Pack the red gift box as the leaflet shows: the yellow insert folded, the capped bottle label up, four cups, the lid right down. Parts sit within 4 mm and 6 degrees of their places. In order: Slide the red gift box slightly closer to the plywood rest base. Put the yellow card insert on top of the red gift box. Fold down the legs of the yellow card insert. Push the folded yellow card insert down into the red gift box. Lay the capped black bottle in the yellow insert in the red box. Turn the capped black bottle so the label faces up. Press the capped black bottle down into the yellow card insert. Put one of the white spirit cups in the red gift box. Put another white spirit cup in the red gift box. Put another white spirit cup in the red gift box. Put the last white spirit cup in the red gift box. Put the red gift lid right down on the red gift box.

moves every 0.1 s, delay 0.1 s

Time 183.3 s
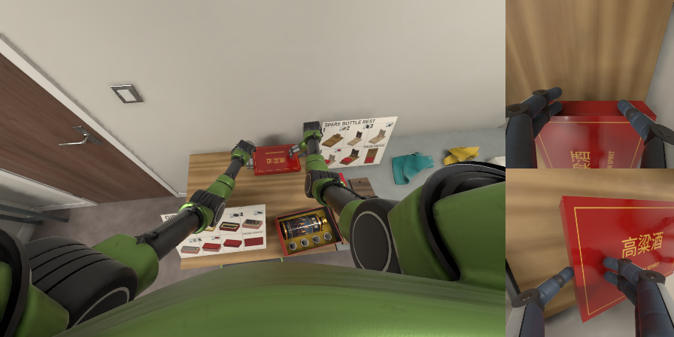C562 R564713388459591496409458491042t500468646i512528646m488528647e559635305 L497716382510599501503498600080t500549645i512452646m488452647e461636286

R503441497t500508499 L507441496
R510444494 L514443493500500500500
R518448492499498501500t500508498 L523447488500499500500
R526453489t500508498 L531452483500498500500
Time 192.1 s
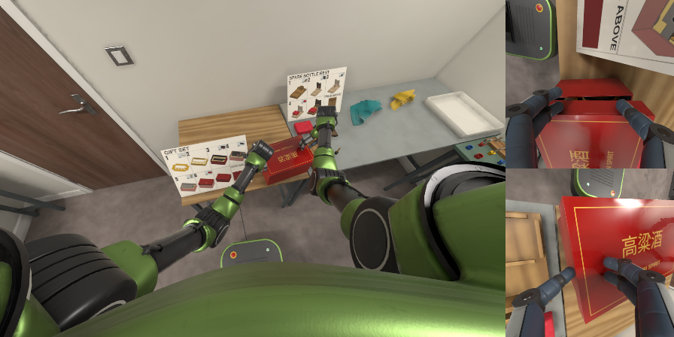C562 R575694389461591486414458470041t500470646i512528646m488528647e563634306 L511697366509599504478498597076t500547645i512453647m488454647e464643273

Rt500509498
hold
hold
R494502495501499500500 L499504496502501499500
R491506493503499499500 L497510494503501498500
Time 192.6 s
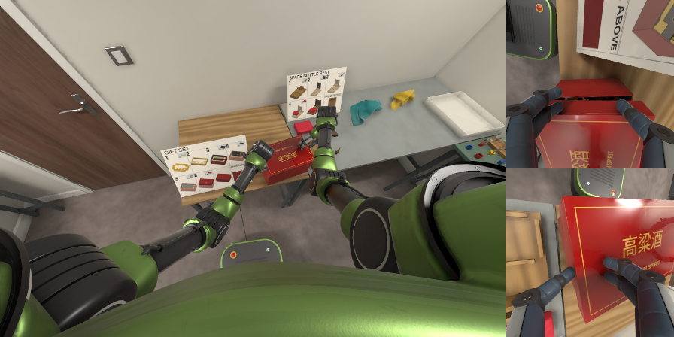C562 R575694389461591486414458469040t500471646i512528646m488528647e563634306 L511697366509599504478498597076t500547645i512453647m488454647e464643273

R491509493 L497514493503501498500
R493510495 L499513496
R496507499501500500500 L502508501
R499505503 L504504504
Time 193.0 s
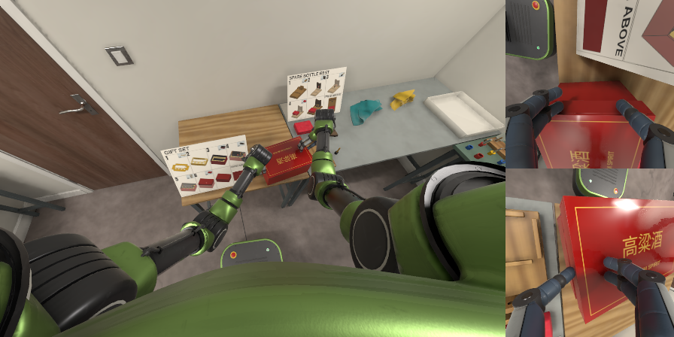C562 R574696388462592488414460468040t500471645i512528646m488528647e562636304 L509701365511599506478496597077t500547645i512453647m488454647e462645270

R500503505 L505501507
R500503505499500501500 L505500506
R499505503497500501500 L504500504498501500500
R498507501496500501500 L503501502497501500500
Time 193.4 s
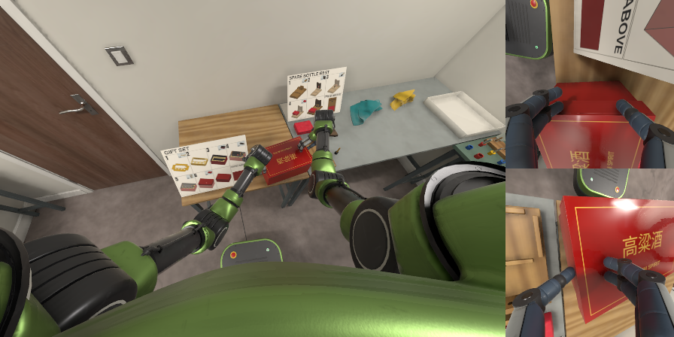C562 R574698389462592488414460468040t500471645i512528646m488528647e563635305 L510703366511599506478496597077t500547645i512453647m488454647e463644271

R497510500495500501500 L502502501496501500500
R497510500496500501500 L502502501496501500500
R497508499497500501500 L502501501497501500500
R497503499498500501500
